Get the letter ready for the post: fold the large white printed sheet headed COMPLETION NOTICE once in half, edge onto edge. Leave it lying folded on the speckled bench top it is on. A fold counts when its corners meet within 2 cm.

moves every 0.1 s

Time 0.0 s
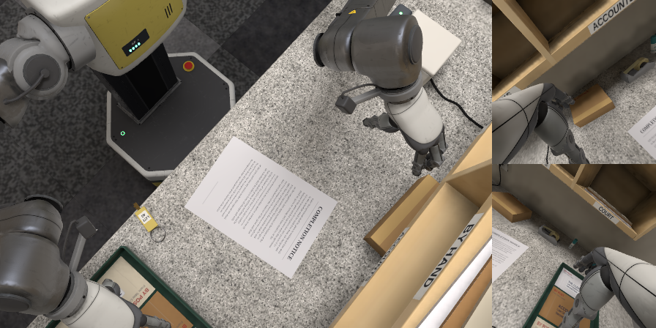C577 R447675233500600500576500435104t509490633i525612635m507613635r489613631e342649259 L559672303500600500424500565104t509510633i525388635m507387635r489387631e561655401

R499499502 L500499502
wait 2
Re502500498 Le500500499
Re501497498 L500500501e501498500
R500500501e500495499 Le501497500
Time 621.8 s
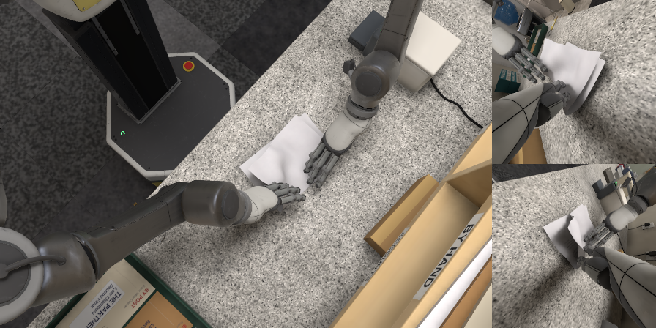C577 R500719271508588453571528565040t530605601i529655605m505666610r481656605e421608247 L552729317540590484576477561039t531395601i529345604m505334610r481344605e560614397

R496509499502500499500
R495509498502500499500
R495509498503501499500
R495509498503501498500
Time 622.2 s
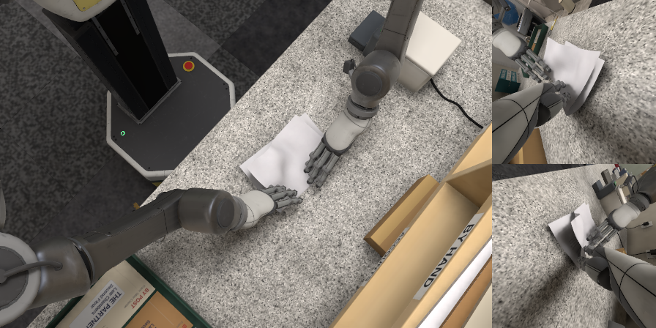C577 R498723270509590457572525565040t530605601i529655605m505666610r481656605e418613246 L552729317540590484576477561039t531395601i529345604m505334610r481344605e560614397

R496508498502500498500 Lm500500501
R496508498502500499500
R497507498502500499500
R498507498502500499500 Lm500499499
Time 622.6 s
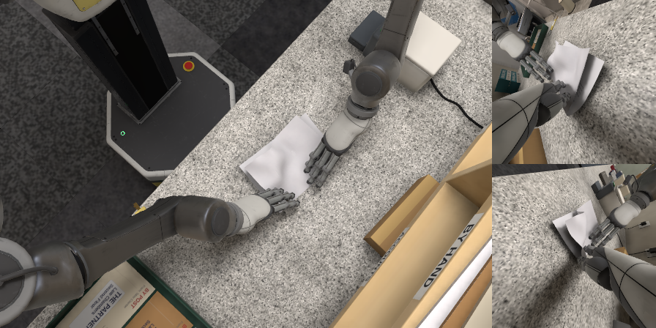C577 R497727269510591460572521566040t530605601i529655605m505666610r481656605e414617245 L552729317540590484576477561039t531395601i529345604m505334610r481344605e560614397

R497507499502500499500 Lm500499498
R497507499502500499500 Lm500499498
R497506498502501499500 Lm500499498
R497506498503501499500 Lm500498497
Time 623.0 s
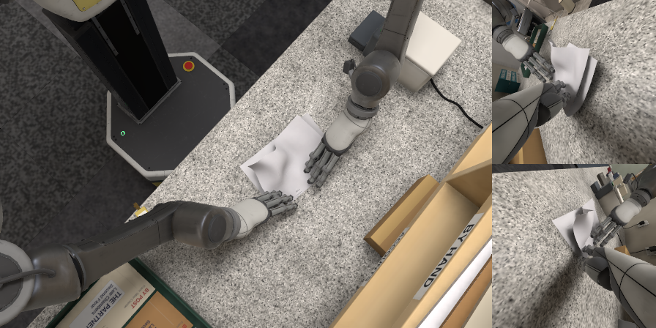C577 R496730268511592462573518566040t530605601i529655605m505666610r481656605e412621245 L552729317540590484576477561039t531395601i529345604m505335612r481344605e560614397

R498505499 Lm500498497
Lm500499498
Lm500498497
Lm500497496
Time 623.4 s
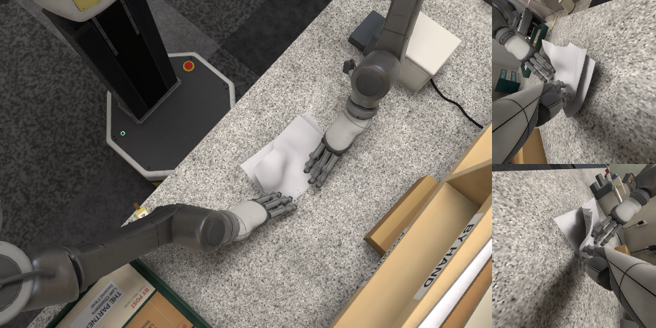C577 R496731267511593464573517566040t530605601i529655605m505666610r481656605e411622245 L552729317540590484576477561038t531395601i529345604m505337613r481344605e560614397

Lm500496495
Lm500496494
Lm500497496
Lm500498498
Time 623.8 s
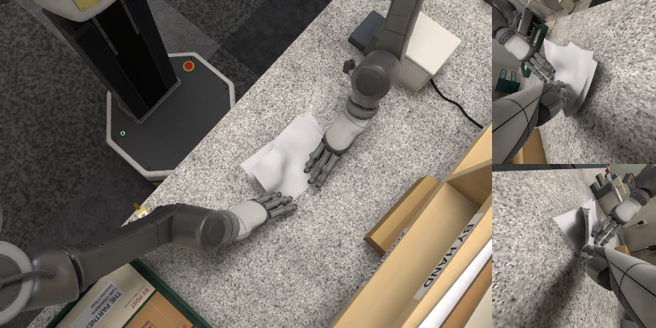C577 R496731267511593464573517566040t530605601i529655605m505666610r481656605e411622245 L552729317540590484576477561038t531395601i529345604m505336612r481344605e560614397

hold
Lm500498497
Lm500498497
Lm500500499
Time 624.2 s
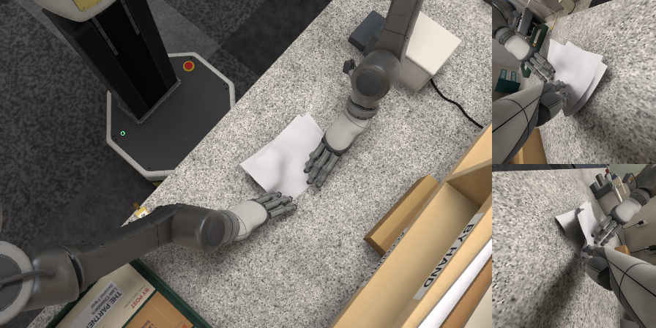C577 R496731267511593464573517566040t530605601i529655605m505666610r481656605e411622245 L552729317540590484576477561040t531395601i529345604m504333609r481344605e560614397

Lm500501501
hold
hold
hold
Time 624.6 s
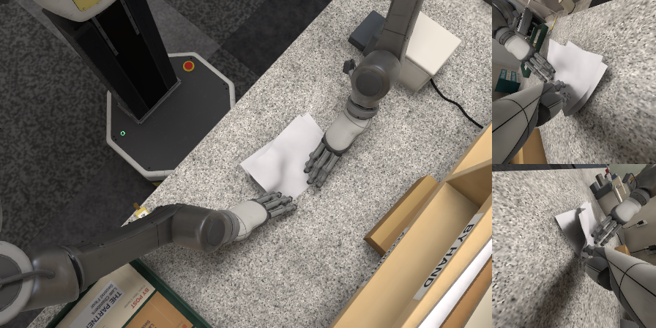C577 R496731267511593464573517566040t530605601i529655605m505666610r481656605e411622245 L552729317540590484576477561039t531395601i529345604m504334610r481344605e560614397

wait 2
L499498502500499500500
L498496503
L498493503500498500500
L498491502500498500500
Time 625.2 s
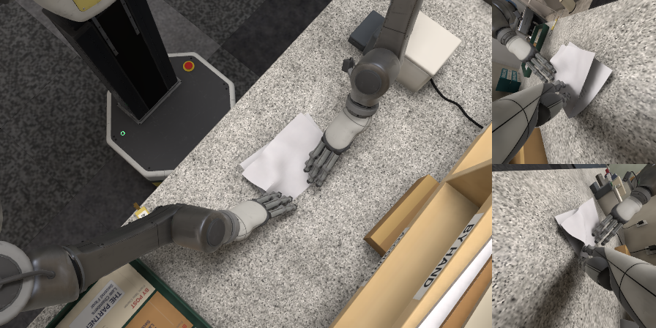C577 R496731267511593464573517566040t530605601i529655605m505666610r481656605e411622245 L552728317540590485575477563039t530395601i529345604m504334610r481344605e561612397

L499488502
L500485502500499500500
L501481502
L501478502
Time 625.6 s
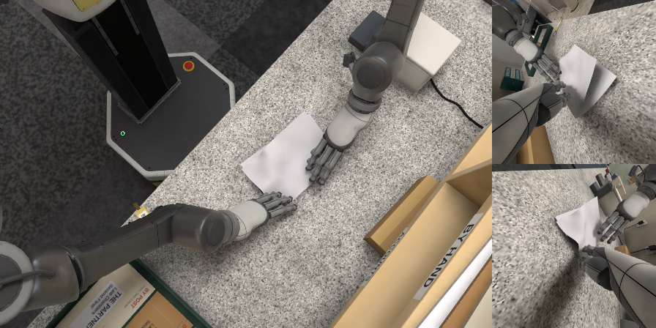C577 R496731267511593464573517566040t530605601i529655605m505666610r481656605e411622245 L552722318540590485574477564039t530395601i529345604m504334610r481344605e561607397

L501477502
L502479503
L507482506500501501500
L513484509500502501500
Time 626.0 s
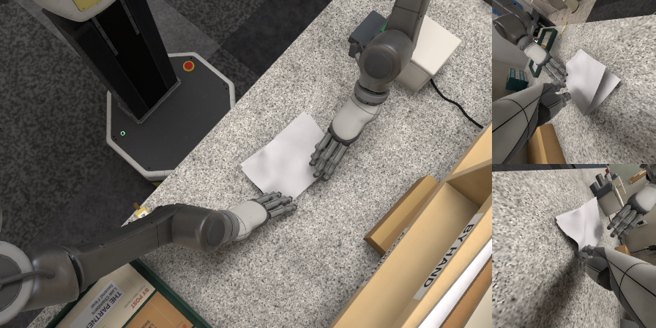C577 R496731267511593464573517566040t530605601i529655605m505666610r481656605e411622245 L554714319540590485574478564039t531395601i529345604m504334610r481344605e561599400

L520488512500503502500
L523490513
L516494510500501501500
L505497504
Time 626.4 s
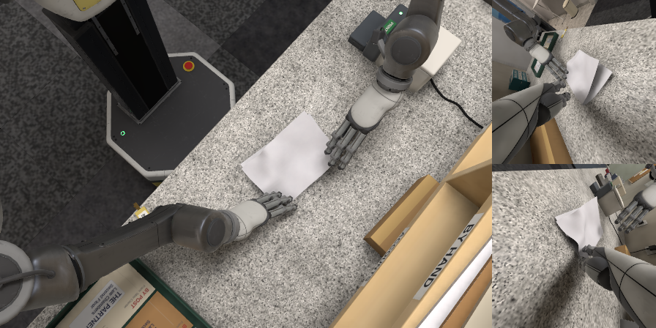C577 R496731267511593464573517566040t530605601i529655605m505666610r481656605e411622245 L561710323538591484576479561039t530395601i529345604m504334610r481344605e563599408

hold
hold
hold
L505506504500502500500
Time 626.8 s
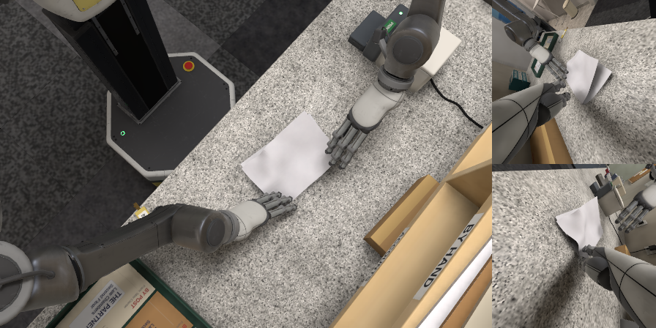C577 R496731267511593464573517566040t530605601i529655605m505666610r481656605e411622245 L562710323538591484576479561039t530395601i529345604m504334610r481344605e563599408

L511514508499503501500e504525510
L513517509499504502500e505530514
L511516508499504503500
L508514505500504502500
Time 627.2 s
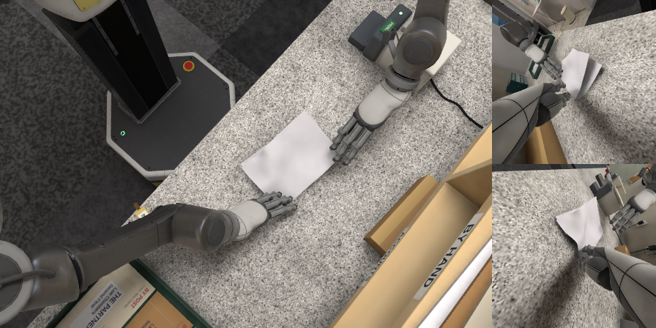C577 R496731267511592464573517566040t530605601i529655605m505666610r481656605e411622245 L566716326534592481580482557039t530395601i529345604m504334610r481344605e564608413

L505514503500503501500
L502512501
L500512501
L500510500
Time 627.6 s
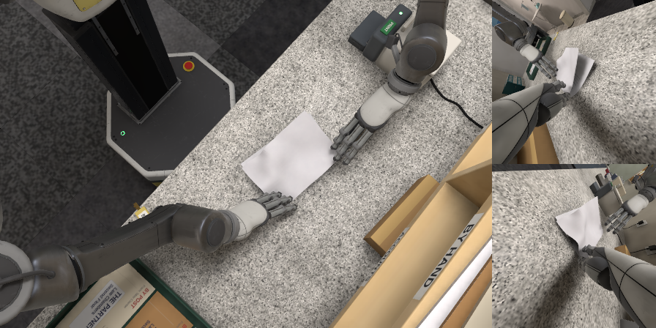C577 R496731267511593464573517566040t530605601i529655605m505666610r481656605e411622245 L568722326532592480582483555039t530395601i529345604m504334610r481344605e564615413

L500510500
L500509500
L500508500
L500507500
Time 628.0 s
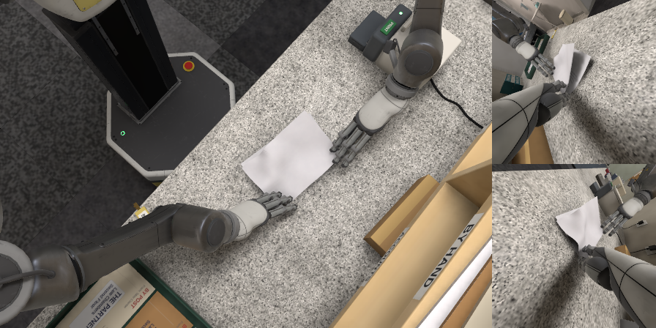C577 R496731267511593464573517566040t530605601i529655605m505666610r481656605e411622245 L568726326532592480582483555039t530395601i529345604m504334610r481344605e564619412

R499499501 L500506500
L500506499
L501506499
L501505499
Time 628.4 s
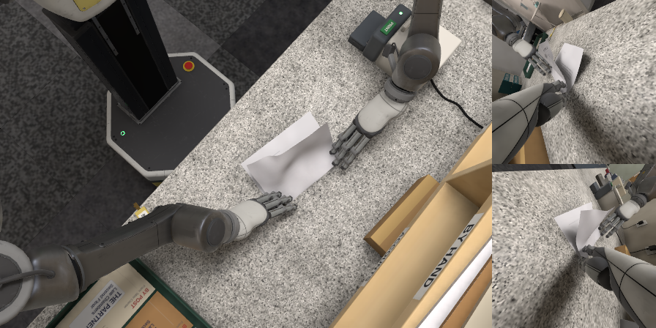C577 R496731267511593464573517566040t530605601i529655605m505666610r481656605e411622245 L569729325532592480582483555039t530395601i529345604m504334610r481344605e564622411

L501504499
L501503499500500500500
L501503499i500500501
hold
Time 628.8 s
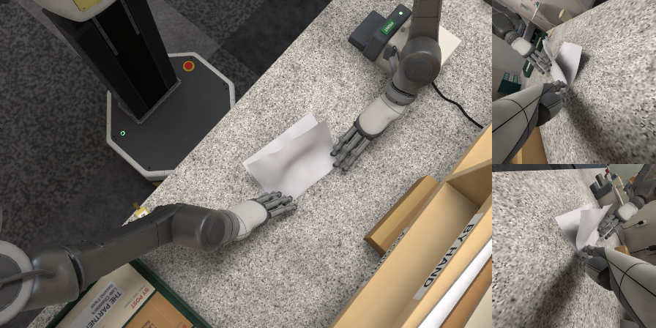C577 R496731267511593464573517566040t530605601i529655605m505666610r481656605e411622245 L570731325532593480582484555039t530395601i529345604m504334610r481344605e563624411

hold
hold
hold
hold
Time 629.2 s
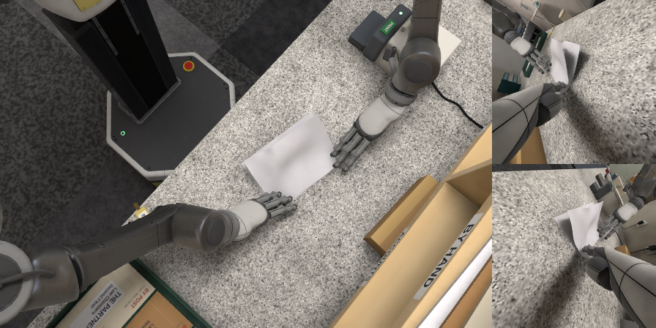C577 R496731267511593464573517566040t530605601i529655605m505666610r481656605e411622245 L570731325532593480582483555039t530395601i529345605m504334610r481344605e563624410

hold
hold
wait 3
Li500501500
hold
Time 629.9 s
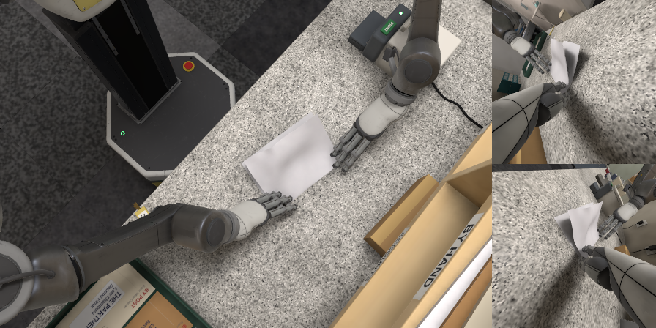C577 R496731267511593464573517566040t530605601i529655605m505666610r481656605e411622245 L570731325532593480582483555039t530395601i529345605m504334610r481344605e563624410

R499499501
R498498502500501499500
R498497503500502499500
R497495503500502500500
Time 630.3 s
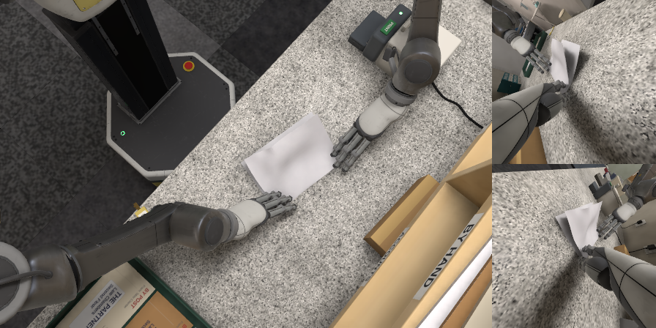C577 R495731268511592464574516565040t530605601i529655605m505666610r481656605e410623245 L570731325532593480582483555039t530395601i529346604m504334610r481344605e563624410

R498494503500502500500
R499493502500502500500 Li500499500
R499492501
R499490500
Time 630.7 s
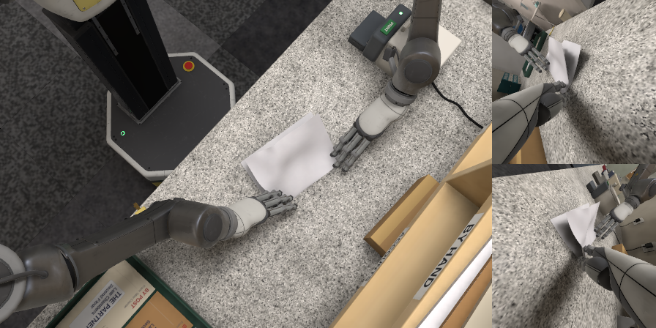C577 R495728268510593464576516563040t530605601i529655605m505666610r481656605e409621245 L570731325532593480582483555039t530395601i529345604m504334610r481344605e563624410

R499488499
R499486499
R499484499
R498483498 L500500500
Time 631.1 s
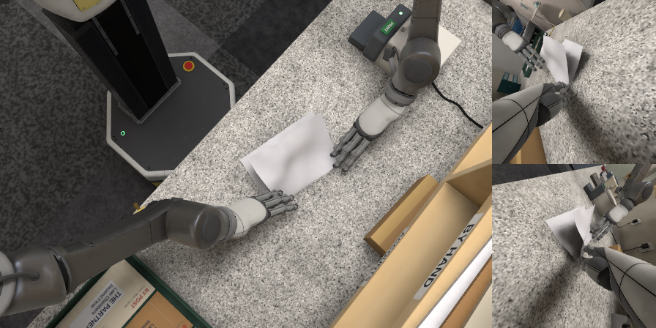C577 R495723268511593464576516563040t530605601i529655605m505666610r481656605e409616244 L570731325532593480582483555039t531395601i529345604m504334610r481344605e563624410

R496481495
R494480492 L500500500
R492479489 L500500500
R489478486
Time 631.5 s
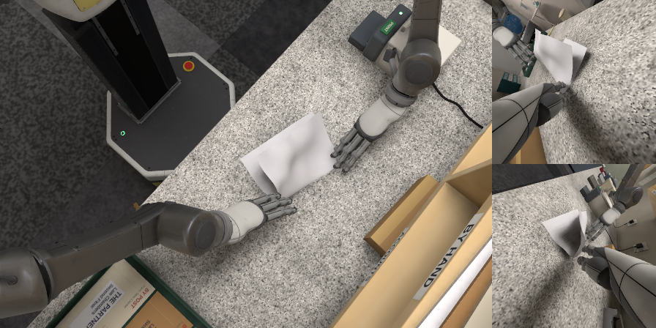C577 R493716265511593464576516563040t530605601i529655605m505666610r481656605e406607244 L570732324532593480582483555039t531395601i529345604m504334610r481344605e563624410

R490481489 L499500501
L499500501
hold
R500500501 Li500501500
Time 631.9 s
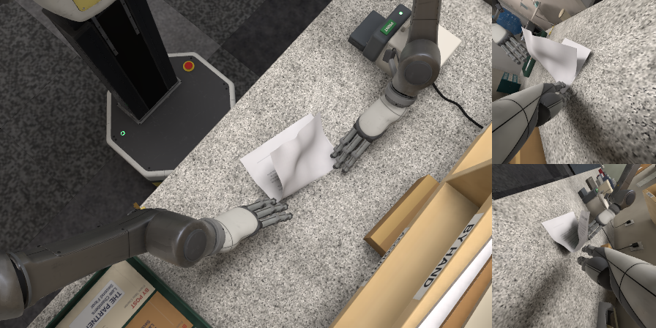C577 R490710261511593464575516564040t530605601i529655605m505666610r481656605e403602244 L570732324532593480582483555039t531395601i529345604m504334610r481344605e563625410

hold
hold
hold
hold
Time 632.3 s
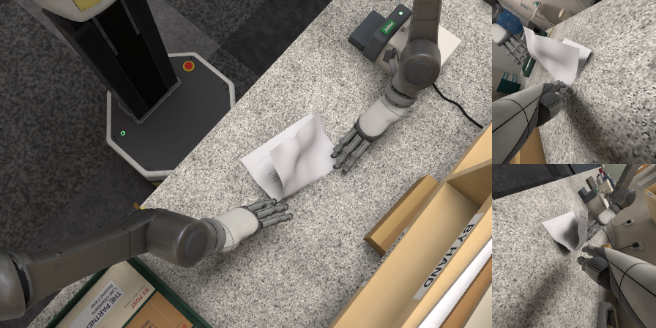C577 R490710261510593464576516563040t530605601i529655605m505666610r481656605e403602244 L570732324532593480582483555039t531395601i529345604m504334610r481344605e563625410

hold
hold
hold
hold
Li500500501
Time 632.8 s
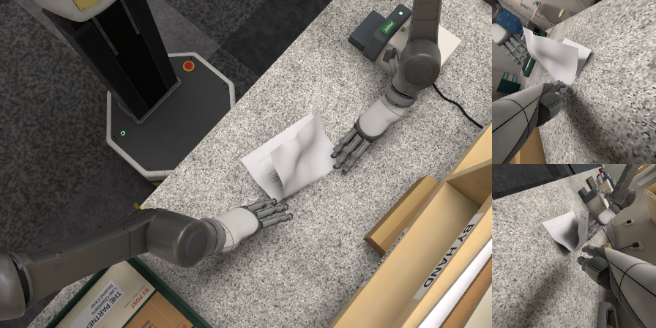C577 R491710261510593464576516563040t530605601i529655605m505666610r481656605e403602244 L570732324532593480582483555039t530395601i529345604m504334610r481344605e563625410

R499499501
R493499499 L500498501
R485500497 L500497501
R479501496 L497497503
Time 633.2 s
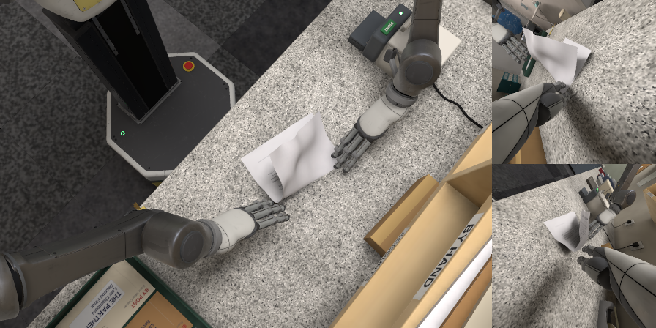C577 R488710260510593464576516563040t530605601i529655605m505666610r481656605e401602243 L570732324532593480582483555039t530395601i529345605m504334610r481344605e563624410

R478501495 L493498505500499500500
R479501497 L491498507
R481501500 L491499508500499500500
R483501503 L490499510500499500500
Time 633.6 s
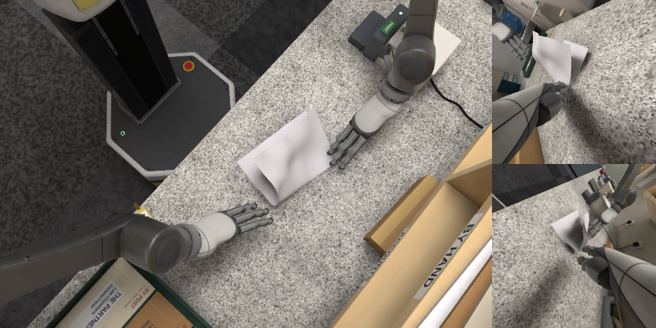C577 R479711259511592464576516563040t530605601i529655605m505666610r481656605e392602243 L567732327532593481581483556039t530395601i529345605m504334610r481344605e563623412

R485501506 L490499510500498500500
R487501509500499500500 L488499511500498500500
R488502510 L487499512500498500500
R488502511500498500500 L486499513500498500500
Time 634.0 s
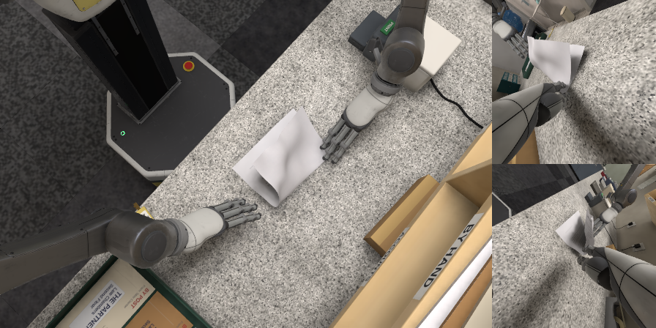C577 R474712261511593464575516564040t530605601i529655605m505666610r481656605e387604243 L562732331533593482580483558039t530395601i529345605m504334610r481344605e564621415

R487501512500498500500 L485499514500498500500
R487502512500498500500 L484499515
R487502512500497500500 L483500515500498500500
R487503512 L483500515
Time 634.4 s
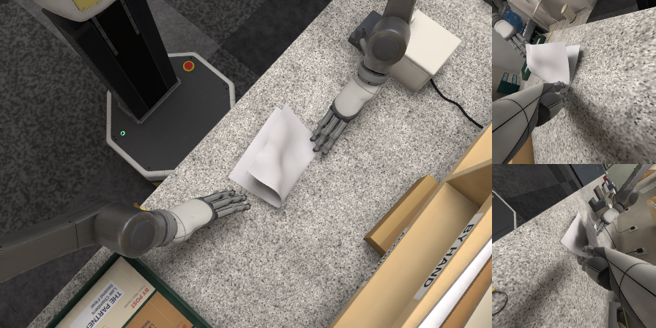C577 R468713266512592464573516567040t530605601i529655605m505666610r481656605e382605243 L556732337534592482578483560039t530395601i529345605m504334610r481344605e565618419

R486503512500498500500 L483499515500498500500
R486502512500498500500e497501501 L483499516500498500500
R486502513500497500500e497501501 L482500516500498501500
R486502513 L483499515500498501500
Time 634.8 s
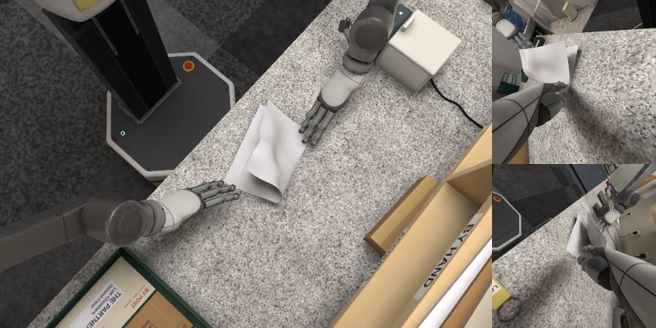C577 R463714271514592464570516569040t530605601i529655605m505666610r481656605e379606244 L549731343534592483576483563039t530395601i529345605m504334610r481344605e565617422

R485503513500498501500 L484499514500498500500
R485503513500498500500 L485499513500498500500
R485504513500498500500 L486500513500498500500
R485504514500497500500 L487500512500498500500
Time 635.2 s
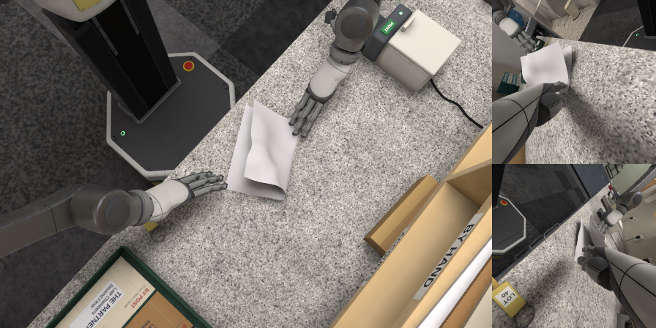C577 R457716276514592465568517571040t530605601i529655605m505666610r481656605e374609245 L543732348534593484574483565039t530395601i529345605m504334610r481344605e565616424

R485503514 L488499511
R484504515500498500500 L489499510500499500500
R483504515500498500500 L490499509500499500500
R483504515500498500500 L491499508500498500500
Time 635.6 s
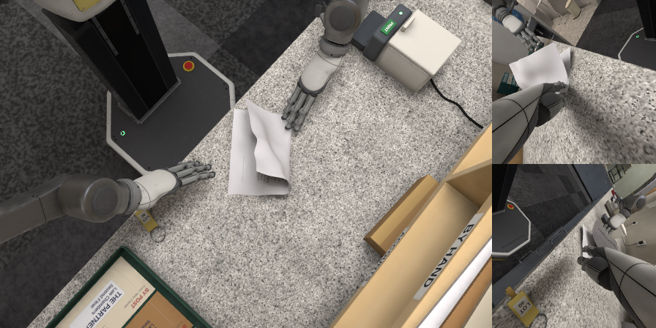C577 R450718282516592465566517573040t530605601i529655605m505666610r481656605e369611246 L538731352535593485573483567039t530395601i529345605m504334610r481344605e565615426

R483503515500498500500 L491499508
R488502511500498500500 L493500506
R495501506
R499500502
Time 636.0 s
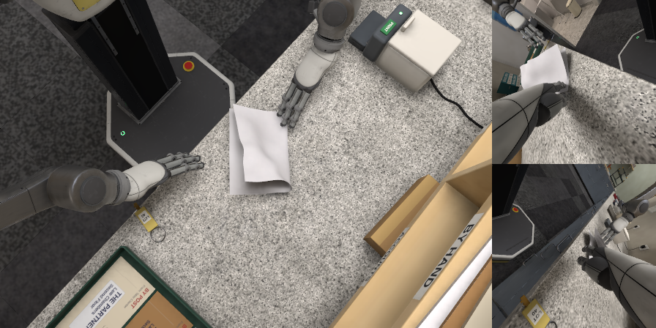C577 R445719286517592465564517575040t530605601i529655605m505666610r481656605e366613247 L535731354535593485572483568039t530395601i529345605m504334610r481344605e565615426

hold
hold
hold
hold
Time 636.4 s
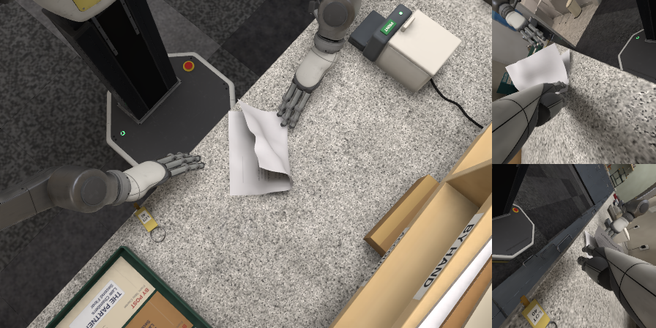C577 R445719286517592465564517575040t530605601i529655605m505666610r481656605e366613247 L536732354535593486572483568039t530395601i529345605m504334610r481344605e565615426

hold
L500499501
hold
hold
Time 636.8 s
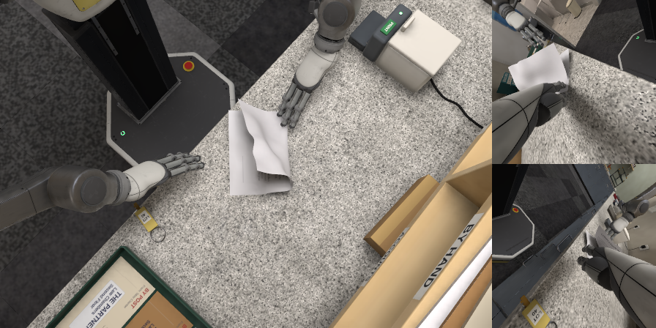C577 R445719286517592465564517575040t530605601i529655605m505666610r481656605e366613247 L536732354535593486572483568039t530395601i529345605m504334610r481344605e565615426

hold
hold
hold
hold
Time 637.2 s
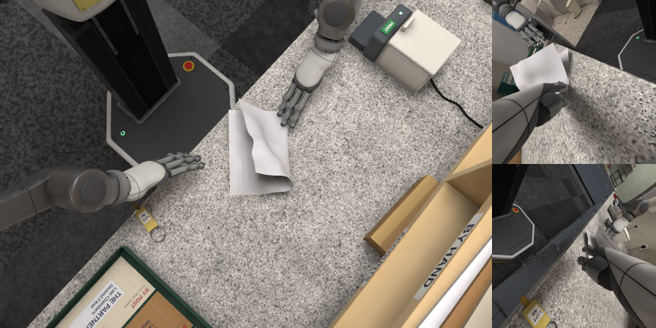C577 R445719286517592465564517575040t530605601i529655605m505666610r481656605e366613247 L536732354535593486572483568039t530395601i529345605m504334610r481344605e565615426

hold
hold
hold
hold
hold
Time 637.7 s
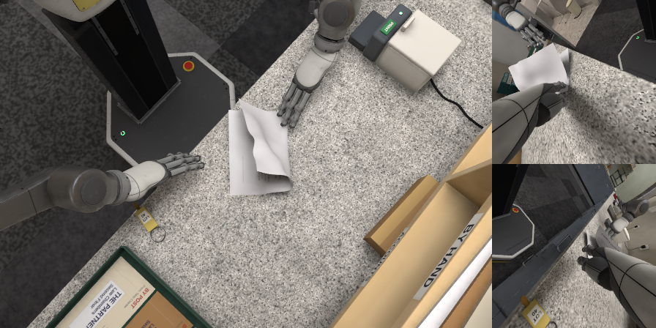C577 R445719286517592465564517575040t530605601i529655605m505666610r481656605e366613247 L536732354535593486572483568039t530395601i529345605m504334610r481344605e565615426

hold
hold
hold
R512501501
R525502502
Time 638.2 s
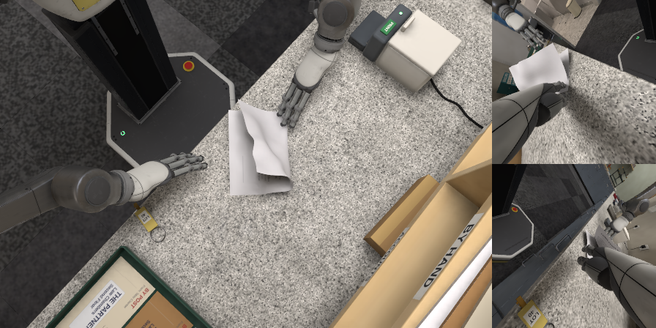C577 R449719286517592465564517575040t530605601i529655605m505666610r481656605e367614246 L535731354535593486572483568039t530395601i529345605m504334610r481344605e565615426

R531503502
R530502502
R528501502
R526501502500500500500
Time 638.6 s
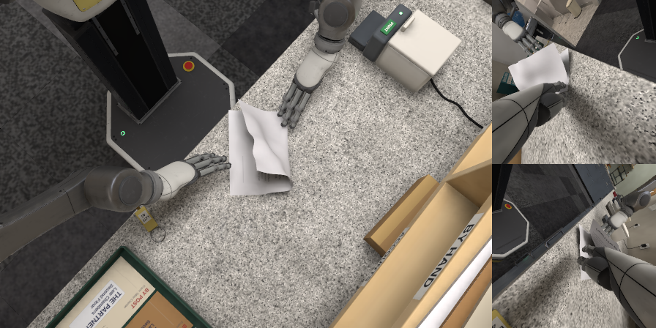C577 R461721286516592465564517575040t530605601i529655605m505666610r481656605e380617244 L536732354535593486572483568039t530395601i529345605m504334610r481344605e565615426

R525501503
R525500502
R524499502
R524498501
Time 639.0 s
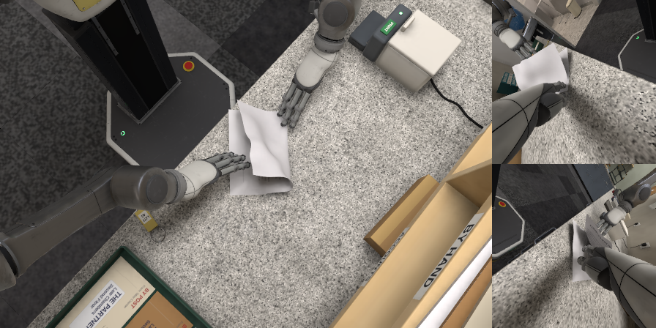C577 R472721287516593466564517575040t530605601i529655605m505666610r481656605e391618243 L536732354535593486572483568039t530395601i529345605m504334610r481344605e565615426

R523498502e525498500
R522498502e526498501
R521498502e523498501
R520498502e522500502 L499499501
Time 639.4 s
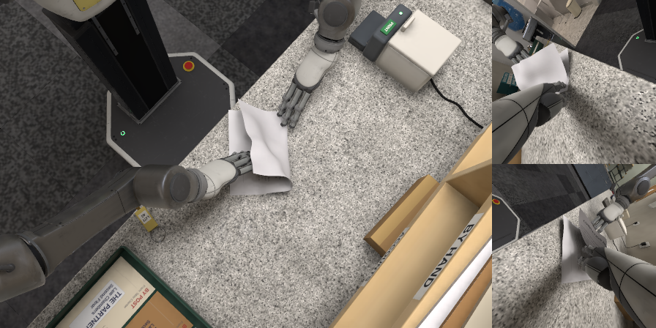C577 R482721287516592465564517575040t530605601i529655605m505666610r481656605e401617243 L536732354535593486572483568039t530395601i529345605m504334610r481344605e565615426

R519497502e521497502 L499496501
R518497502 L499493501
R514497501 L499490502
R509496501 L499488503
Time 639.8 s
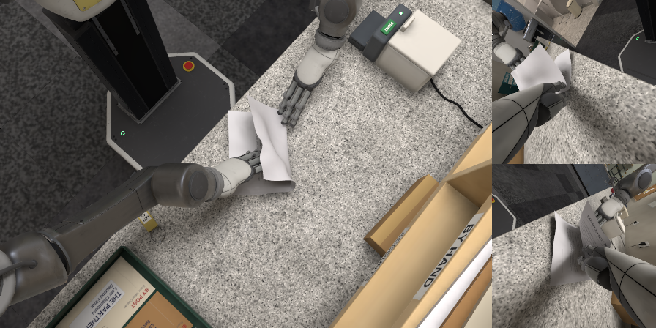C577 R489720288516592465564517575040t530605601i529655605m505666610r481656605e409616244 L536729355535593485572484568039t530395601i529345605m504334610r481344605e566613427

R507496501 L499486507
R506496501 L499484512
R507496501 L499483519
R507495501 L501482524
